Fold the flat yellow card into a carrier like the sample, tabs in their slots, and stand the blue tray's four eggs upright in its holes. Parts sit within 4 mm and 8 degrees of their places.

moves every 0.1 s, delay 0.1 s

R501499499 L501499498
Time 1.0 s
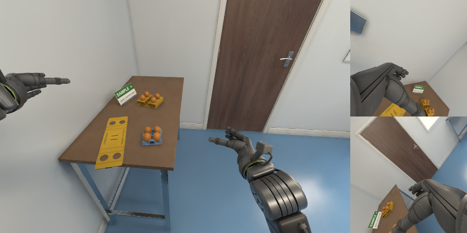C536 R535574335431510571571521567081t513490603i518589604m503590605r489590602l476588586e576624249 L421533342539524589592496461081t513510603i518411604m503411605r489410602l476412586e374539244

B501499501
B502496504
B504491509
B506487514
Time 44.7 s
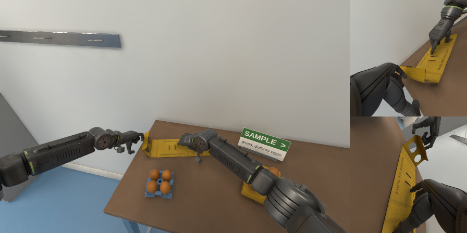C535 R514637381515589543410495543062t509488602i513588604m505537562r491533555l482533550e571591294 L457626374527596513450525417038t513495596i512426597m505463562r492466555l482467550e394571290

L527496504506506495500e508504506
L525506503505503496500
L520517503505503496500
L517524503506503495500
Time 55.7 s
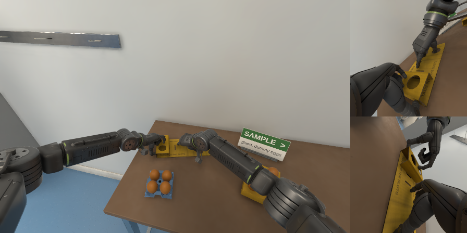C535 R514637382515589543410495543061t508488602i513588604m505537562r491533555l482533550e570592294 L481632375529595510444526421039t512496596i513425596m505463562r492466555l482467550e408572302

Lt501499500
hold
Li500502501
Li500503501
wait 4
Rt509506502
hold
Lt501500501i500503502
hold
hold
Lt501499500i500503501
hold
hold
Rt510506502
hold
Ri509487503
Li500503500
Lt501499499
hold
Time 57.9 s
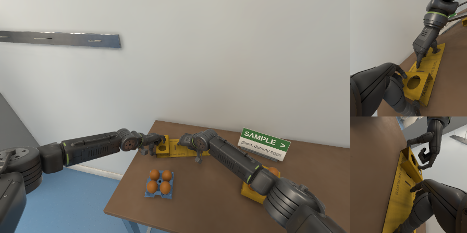C535 R514637382515589543410495543062t509488602i513588604m505537562r491533555l482533550e570592294 L481632375529595511444526421039t513496596i513426597m505463562r492466555l482467550e408572302

hold
L500503501499499500500
L499501500500499500500
L499500500i500504501
Rt510505501
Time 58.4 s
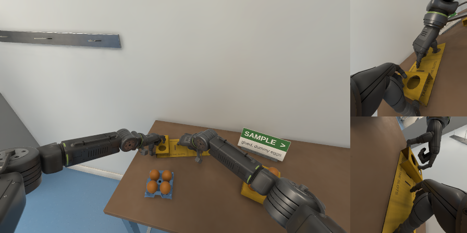C535 R514637381515589543410495543062t509488602i513588604m505537562r491533555l482533550e570592294 L481632375529595511444526421039t513495596i513425597m505463562r492466555l482467550e408572301

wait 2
Rt510506502
Li500501500
hold
Lt500500501i500500499
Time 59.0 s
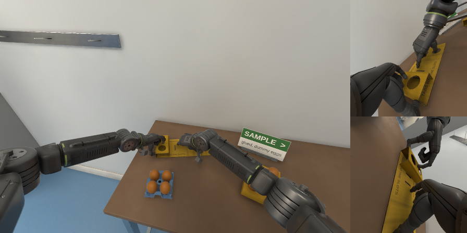C535 R514637381515589543410495543062t509488602i513588604m505537562r491533555l482533550e570592294 L481631375529595511445526421037t513495595i513428597m505463562r492466555l482467550e407572301

hold
Lt501500501i500499500
Rt510506501 Li500499500
Rt510505501 Lt501500500
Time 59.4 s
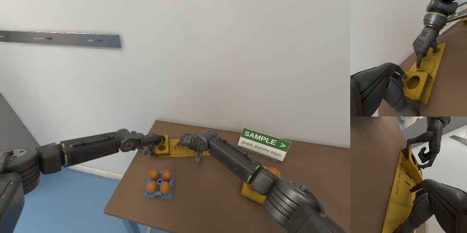C535 R514637381515589543410495543062t509488602i513588604m505537562r491533555l482533550e570592294 L481631375529595511445526421038t512495596i512427597m505463562r492466555l482467550e407572301

Li500499500
Rt510506502 Li500499500
hold
Li500499500
hold
Li500499500
Lt501500499
hold
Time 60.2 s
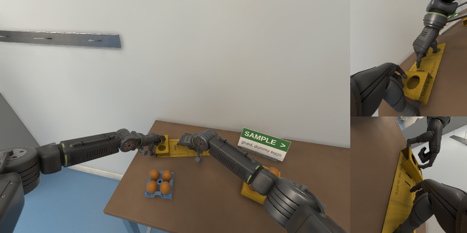C535 R514637381515589543410495543062t509488602i513588604m505537562r491533555l482533550e570592294 L481631375529595511445526421039t513496595i512426596m505463562r492466555l482467550e407572301

hold
Rt510505501
hold
Li501499501
Rt510506502 Lt501500501
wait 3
Lt500499500i499501500
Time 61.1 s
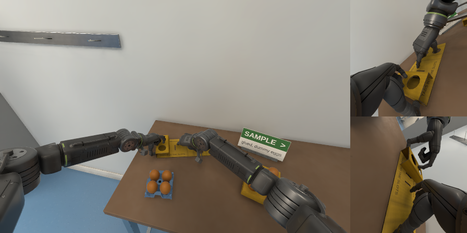C535 R514637381515589543410495543062t509488602i513588604m505537562r491533555l482533550e570592294 L481631375529595511445526421039t513496596i513425597m505463562r492466555l482467550e407572301

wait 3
Rt510505501
Li500502499
hold
Rt510506502 L499502501
Rt509506502 L499502501500499500500t501500499
hold
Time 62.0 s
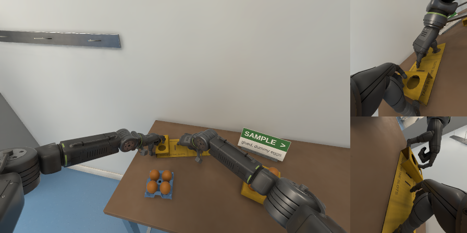C535 R514637381515589543410495543062t509488602i513588604m505537562r491533555l482533550e570592294 L481631375529595511445526421038t512495596i513426596m505463562r492466555l482467550e407572301

L500503501
L500504501
L501505501
Li500500501
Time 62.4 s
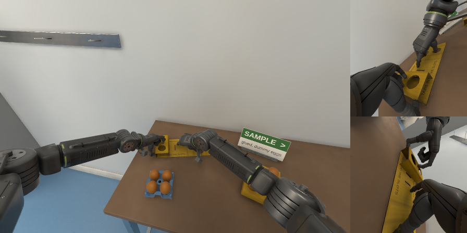C535 R514637381515589543410495543062t509488602i513588604m505537562r491533555l482533550e570592294 L480632375529595512445526421038t513495595i513426596m505463562r492466555l482467550e407572301

L501505501t500500501
hold
Rt510505501
hold
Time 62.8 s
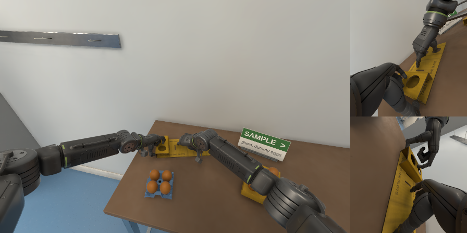C535 R514637381515589543410495543062t509488602i513588604m505537562r491533555l482533550e570592294 L481632375529595512445527421039t513496596i512426597m505463562r492466555l482467550e407572301

hold
L500504502499500500500
hold
hold
hold
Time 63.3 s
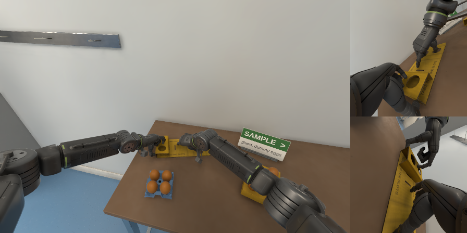C535 R514637381515589543410495543062t509488601i513588604m505537562r491533555l482533550e570592294 L480632375530595512446527421038t513496596i513426597m505463562r492466555l482467550e407572301

hold
hold
hold
Rt510506502
hold
hold
hold
hold
Li500499501
hold
hold
hold
hold
hold
Rt510505501
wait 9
Rt510506502
hold
Li499499500
R501515499
R501505499 L501506501
R502493499497500499500t508510504i506487504e505493503 L500507501
R506483499497505501500t505509503i501487498 L500509501
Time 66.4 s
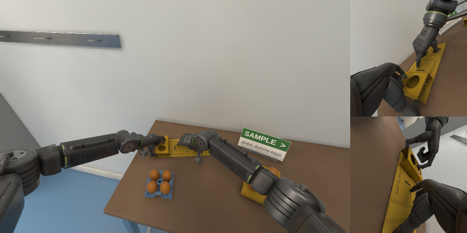C535 R514636381515589542410495543061t510489602i514588604m505537562r491533555l482533550e570591294 L481632374530595512445527421038t513496596i513426596m505463562r492466555l482467550e407572300

R512477499496511503500t501508502i498491498 L499511500i499498502
R518479500495516505500t499502501i496497494 L499512499i499498502
R522488501494519506500i498499494 L499513499
R524497502494521507500t500504501i500499501 L500513499
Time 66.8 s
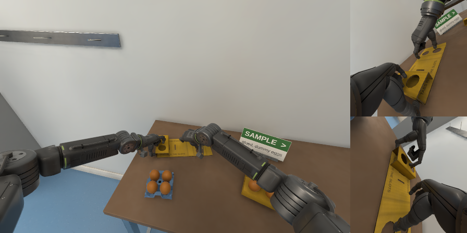C535 R518630380517592536416494554048t513496605i513576601m505537562r491533555l482533550e574589294 L480633374530594513445529421039t513495596i513425595m505463562r492466555l482467550e407573300

R524502503495521508500t500501500i500501500 Li498500503
R524503503495521508500t500503498i500499497
R524503503495521508500t500505493 Li498501504
R524504502494521507500t500507495i500499500
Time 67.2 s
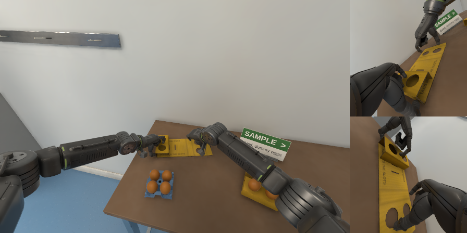C535 R526630381516595526431491572044t513499604i513575599m505537562r491533555l482533550e577590293 L480633375531594514446530421039t513495596i513424595m505463562r492466555l482467550e407573300

R524504503494521507500t500506501i500494499m500500498r500501499l501500498 Li498501504
R524504503494521507500t500498500i500500499m500499500r500501500l501500500
R525504503495522508500t500500495m500500501 Li498501504
R524504503495522508500t500501498i500501501m500500501
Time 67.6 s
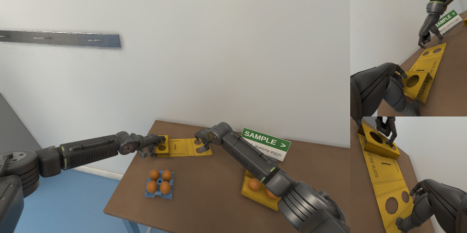C535 R534631381513598516451492587038t513504602i513572597m505536562r492534555l482533550e578591291 L480633375531594514446530422039t513495596i513425596m505463562r492466555l482467550e407573300

R524504503495522508500t500498498i500501500
R524504503494521507500t500500499i500499500
R524504503494521507500t500503499i500496499m500500499r500500499l500500499
R525504503494521507500t500501498i500501500m499500500r500499500l499500500 Li498501503
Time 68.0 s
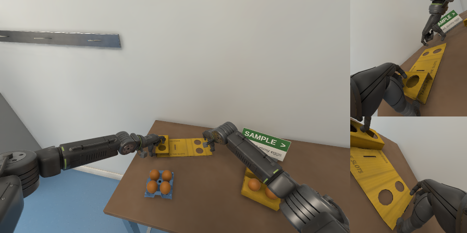C535 R541632382507599508475494597038t513504598i513573597m505537562r492534555l482533550e579593290 L480632375531594515446530422039t513495596i513425597m505463562r492466555l482467550e407573300

R524504503495520507500m500500501l500500501
R518503502496515505500t500499498i500503500m500500501l500500501
hold
hold
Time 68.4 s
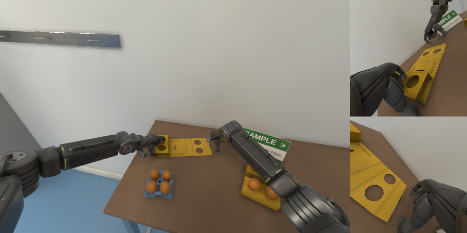C535 R548633382500600502495498600038t513505597i513574597m505536563r492533555l482533551e580593290 L480632375531594515446530422039t513495596i512425597m505463562r492466555l482467550e407573300

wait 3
Li499502503
R500502502
R499503504
R499504504
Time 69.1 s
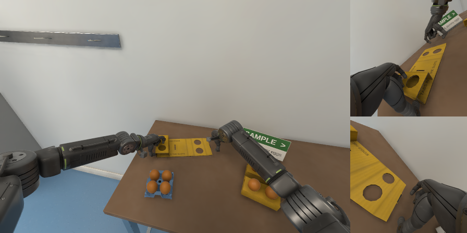C535 R549633382500600501497499600038t513505596i513574597m505537563r492533555l482533551e580593290 L480632375531594515446530422039t513495596i513425597m505463562r492466555l482467550e407573300

hold
hold
hold
R500506503501500501500
R499510504502501501500
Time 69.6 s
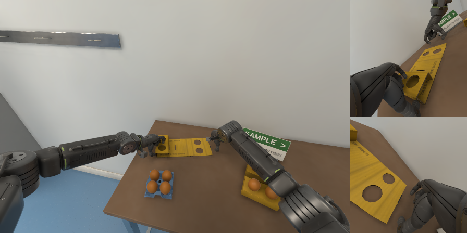C535 R548633383500600501497499600038t513505596i513574597m505537563r492533555l482533551e579593290 L480632375531594515446530422039t513495596i513425597m505463562r492466555l482467550e407573300

R498512503
R497511502503502500500
R495509501503504500500e499504498
R494507501504507500500
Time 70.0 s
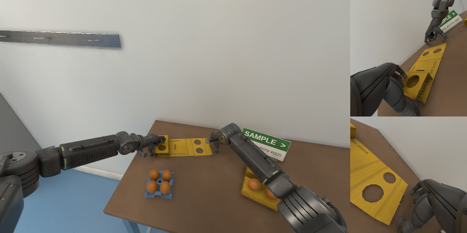C535 R548636383500600503498497600038t513505596i513574597m505537563r492533555l482533551e578594290 L480632375531594515446530422039t513495596i513425597m505463562r492466555l482467550e407573300

R494505501503508500500
R495503501502508500500
R495503501501507500500 Li499503502
R495503501500507500500
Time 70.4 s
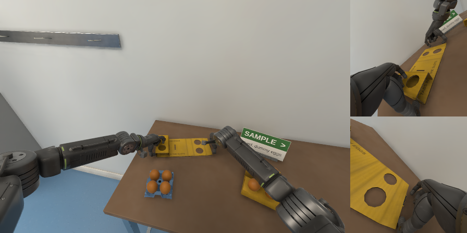C535 R546637383500600507506493600038t512505596i513574597m505537563r492533555l482533551e577595289 L480632375531594515446530422039t513495596i513425597m505463562r492466555l482467550e407573300

hold
hold
Rt506499501
Rt507498501
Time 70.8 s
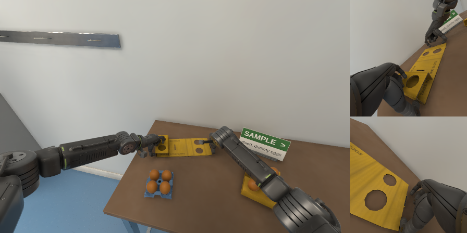C535 R545637383500600507511493599037t508505595i513574597m505537563r492533555l482533551e576595290 L480632375531594515446530422039t513495596i512425596m505463562r492466555l482467550e406573300

Rt508498501 Li499503503
Rt509498501
R498502502499500500500
R498501502497499501500t511498501 Lt500500499
R498499502494497501500t511498500
R497497502492496501500t511498500
R496495502491495501500t511499500
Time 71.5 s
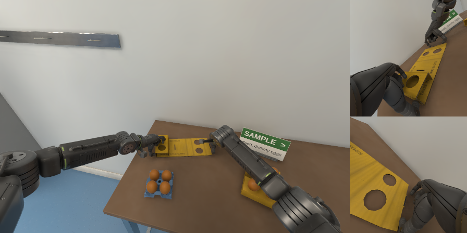C535 R545637383500600504510496599039t510504596i513574597m505537563r492533555l482533551e575595290 L480632375531594515446530422039t512496595i512425596m505463562r492466555l482467550e406573300

R495494501490494501500 Lt501500500i500503503
R495495501492491501500
R495496501494487500500
R496497501498482500500t510499499 Lt501500501
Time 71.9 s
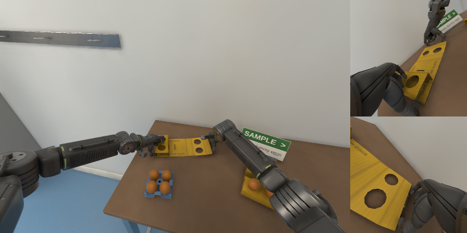C535 R545636383500600494503506600039t512504596i513574597m505537563r492533555l482533551e573591293 L480632375531594515446530422039t512496595i512425596m505463562r492466555l482467550e406573300

R497497501501479500500
R497496501503481501500t508500499
R494495500503488501500
R490494500t504500500
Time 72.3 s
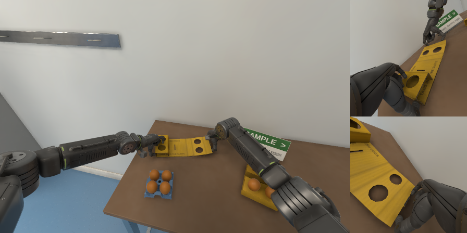C535 R545634383501600494482506598039t519504596i511574597m505537563r492533555l482533551e575590293 L480632375531594515446530421039t512496596i513426596m505463562r492466555l482467550e406573300

R486493500501498501500t499500500i502500500 Li500503504
R483495500 Lt502499500
R479497500t498500501
R478501499t500500501i503500500
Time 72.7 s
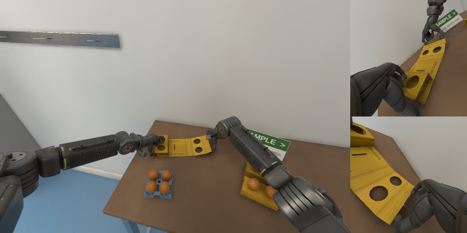C535 R543632383501600496479504598039t519504595i511574596m505537563r492533555l482533551e575589293 L480632375531594515446530421039t512496596i512426597m505463562r492466555l482467550e406573300

R477505499t495500500
R478510497t494501500
R479514496i503498501
R481518493 Lt502499499
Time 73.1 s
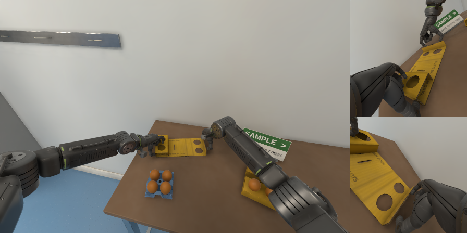C535 R538632383500600497479503598039t515504596i512575596m505537563r492533555l482533551e573590294 L480632375531594515446530421039t513496596i512425597m505463562r492466555l482467550e407573300

R485516491 Li501503502
R491513491
R496508493i502497501
R503502495 Lt501499500
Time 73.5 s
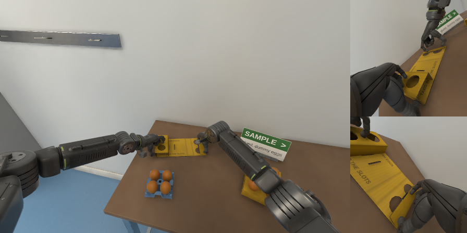C535 R533636380500600497478503598038t513505596i513575596m505537563r492533555l482533551e572593293 L480632375531594515446530421039t513496596i513425597m505463562r492466555l482467550e407573300

R509494496
R516491497499500500500i501495501
R521492497500502500500 Li500504503
R523499497501504500500i500498500e518501492
